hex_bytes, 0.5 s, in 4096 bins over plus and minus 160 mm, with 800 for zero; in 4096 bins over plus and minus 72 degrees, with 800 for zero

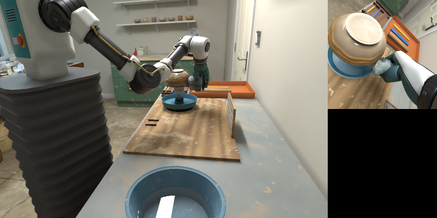R 156 287 1007, -3 98 -20, 20 20 96, 0, tips 17 46 121, 22 59 125, 4 55 125, -13 51 122, -28 54 109. Base. Camera 412, -2 36 93, 100 5 0

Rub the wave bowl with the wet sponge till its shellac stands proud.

8259B482680882471EFFF800800800800800800800800800800800800800800800800800800
